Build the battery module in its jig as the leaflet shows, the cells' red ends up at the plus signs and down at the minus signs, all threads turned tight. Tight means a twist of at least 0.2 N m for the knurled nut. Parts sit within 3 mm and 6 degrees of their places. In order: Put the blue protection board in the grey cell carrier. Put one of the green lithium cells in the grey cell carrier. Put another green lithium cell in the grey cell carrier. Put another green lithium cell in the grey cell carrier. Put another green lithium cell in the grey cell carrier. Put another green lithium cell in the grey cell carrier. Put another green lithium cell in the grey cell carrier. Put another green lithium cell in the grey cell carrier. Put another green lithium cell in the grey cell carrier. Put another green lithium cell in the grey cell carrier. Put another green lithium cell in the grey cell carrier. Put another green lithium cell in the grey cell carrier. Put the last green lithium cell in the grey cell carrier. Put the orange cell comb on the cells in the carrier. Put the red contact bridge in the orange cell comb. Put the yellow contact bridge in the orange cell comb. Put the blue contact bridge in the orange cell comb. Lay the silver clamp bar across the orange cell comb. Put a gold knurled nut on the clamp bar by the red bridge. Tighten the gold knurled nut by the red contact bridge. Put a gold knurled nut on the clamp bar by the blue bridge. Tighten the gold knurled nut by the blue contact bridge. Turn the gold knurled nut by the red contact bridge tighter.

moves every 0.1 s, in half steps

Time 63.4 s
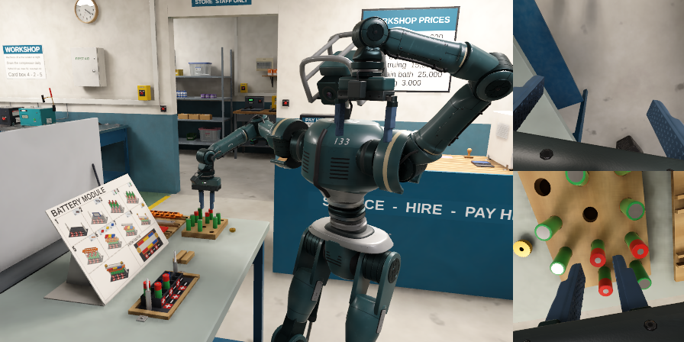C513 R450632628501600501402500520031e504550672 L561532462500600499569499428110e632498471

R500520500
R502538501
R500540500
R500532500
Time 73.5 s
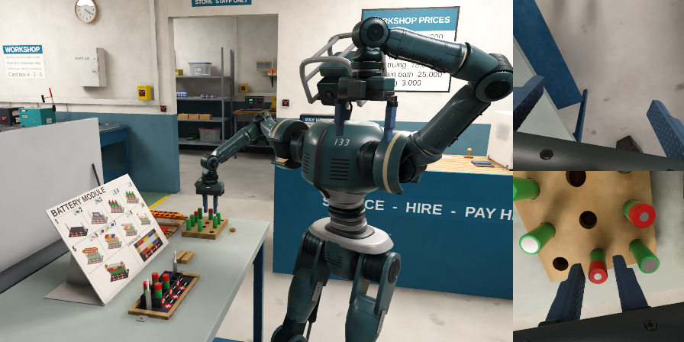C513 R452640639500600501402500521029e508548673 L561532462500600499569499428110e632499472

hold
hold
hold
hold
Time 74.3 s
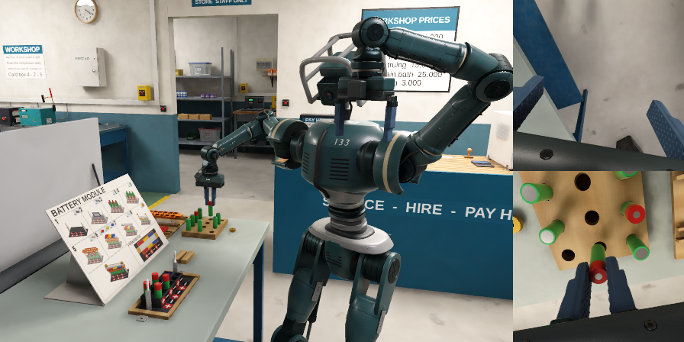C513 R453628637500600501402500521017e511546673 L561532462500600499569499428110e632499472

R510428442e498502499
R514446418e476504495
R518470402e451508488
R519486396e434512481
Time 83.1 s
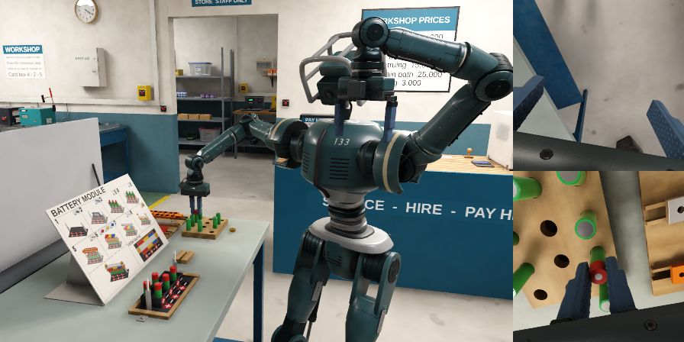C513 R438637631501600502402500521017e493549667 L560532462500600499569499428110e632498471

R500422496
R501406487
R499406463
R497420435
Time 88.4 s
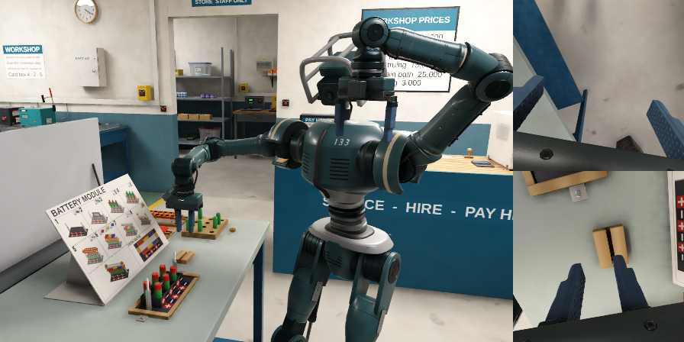C513 R443625553499600502402499521031e455568626 L561532462500600499569499428110e632499472

R531506610499500497500
R531506610
R529506610
R528506611
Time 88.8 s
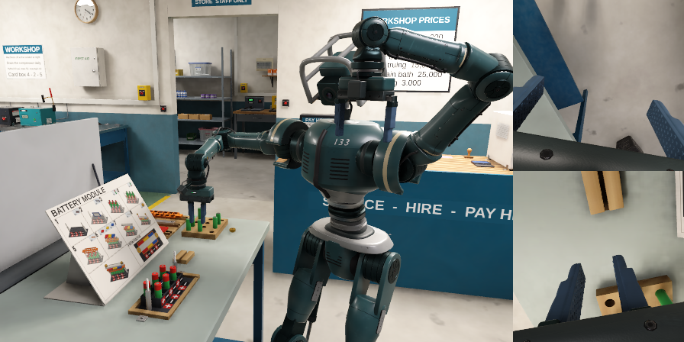C513 R450626577500600501402500521031e467560648 L561532462500600499569499428110e632499472

R528508611
R529508610e587448570
R527510607e590452560
R528512605
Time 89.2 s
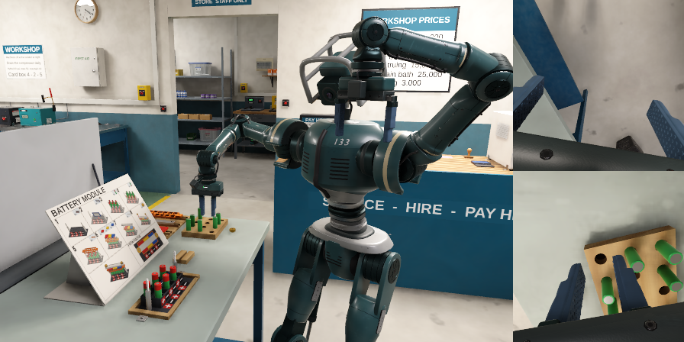C513 R456628600500600501402500521031e486549664 L561532462500600499569499428110e632498472

R523518590
R516522564
R508518535
R503508514
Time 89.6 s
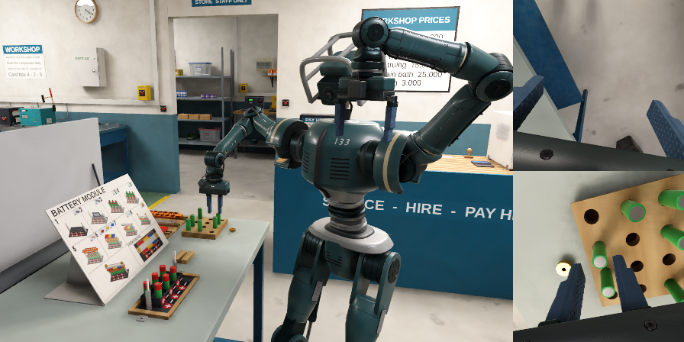C513 R460632615500600501402500521031e498542669 L561532462500600499569499428110e632498471

R500502504501500498500
hold
hold
R498518499
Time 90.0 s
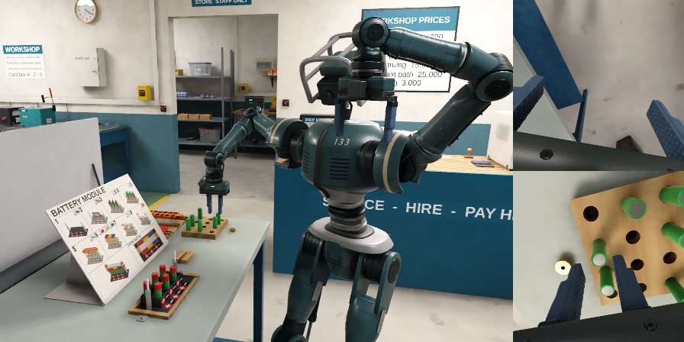C513 R460632615501600501402501521031e498542669 L561532462500600499569499428110e632498471

R498536499
R498538499
R500530500
R500518500
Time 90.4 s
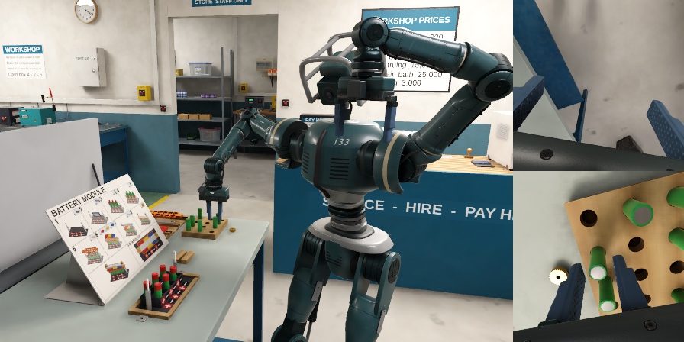C513 R460639615501600501402501521031e494543667 L561532462500600499569499428110e632498472

hold
hold
R500500500500500500469
hold
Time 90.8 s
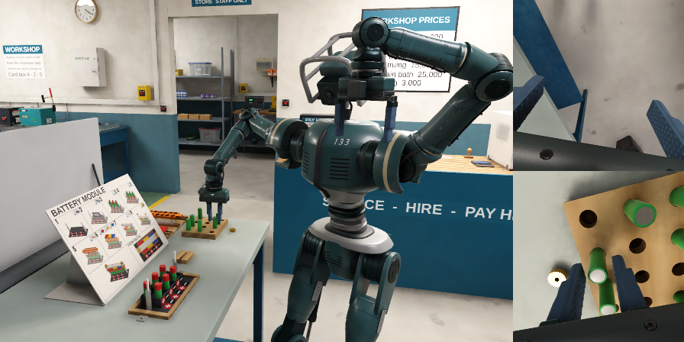C513 R460640616501600501402501521025e493543667 L561532462500600499569499428110e632498472

hold
hold
hold
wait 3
R500476500
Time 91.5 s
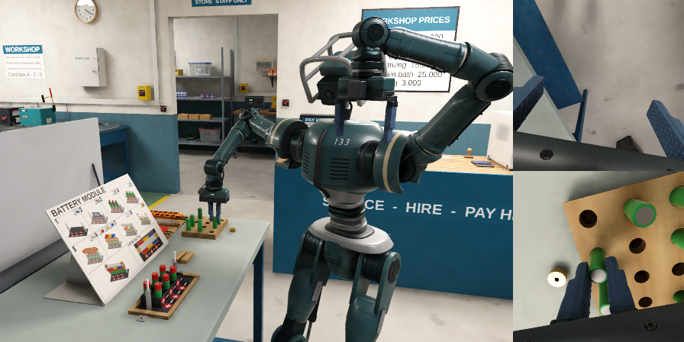C513 R460640616501600502402501521017e493543667 L561532462500600499569499428110e632498471

R500452496e522496509
R496434477e516502508
R492428454
R487438428
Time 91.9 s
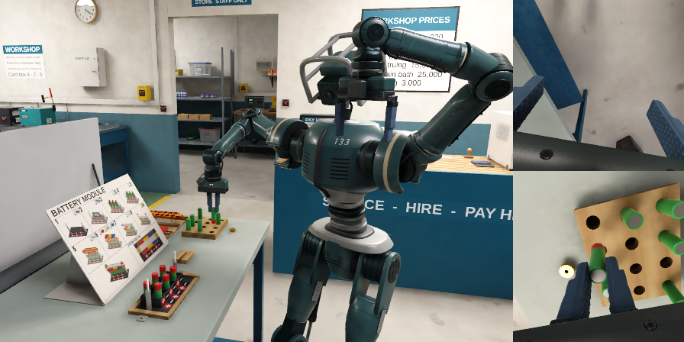C513 R459627610501600501402501521017e496544668 L561532462500600499569499428110e632498472

R482456407
R481472394
R480482391
R480486390
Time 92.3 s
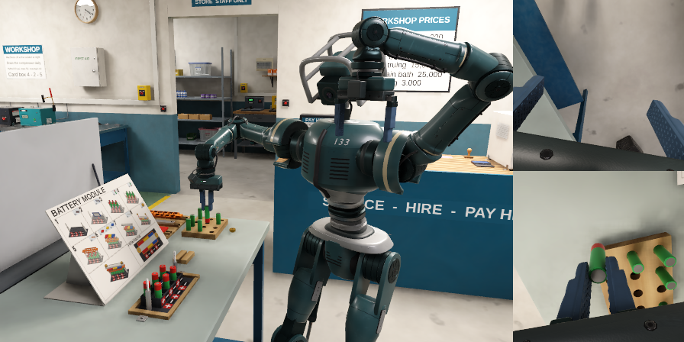C513 R454620589501600502402501521017e478553658 L561532462500600499569499428110e632498472

R480488390
R480490390
R480490390
R481490388e441536396
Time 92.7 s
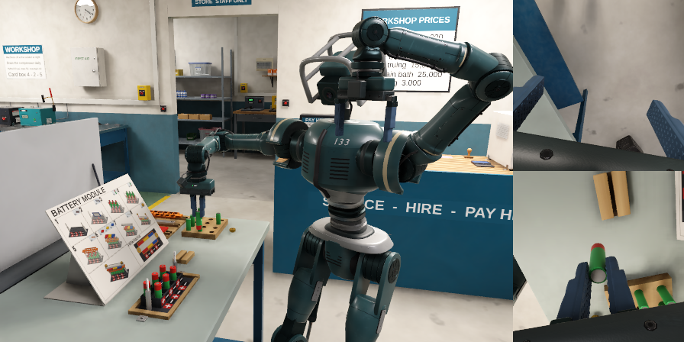C513 R450618565501600502402501521017e461564638 L561532462500600499569499428110e632498472

R480490390e452524396
R478488389
R480488390
R481490388
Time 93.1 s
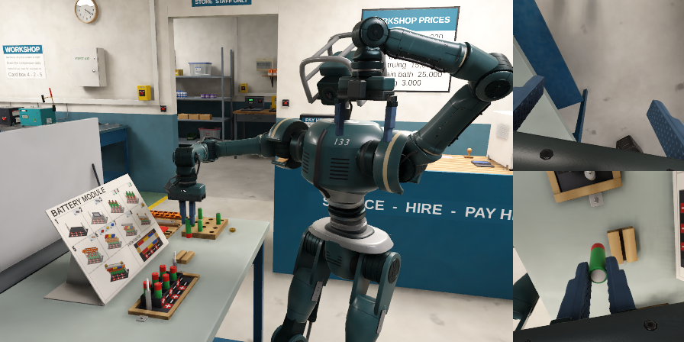C513 R446615541501600502402501521017e452569614 L561532462500600499569499428110e632498472

R480490390
R480490391
R480490391
R480496390
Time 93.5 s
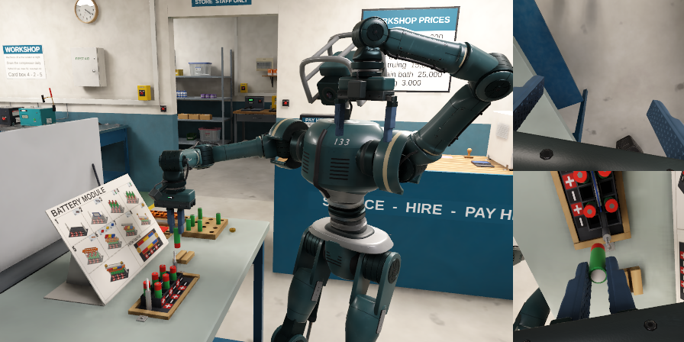C513 R441614517501600502402501521017e451569589 L561532462500600499569499428110e632498472

R480504390
R479520398
R481536411
R488544442
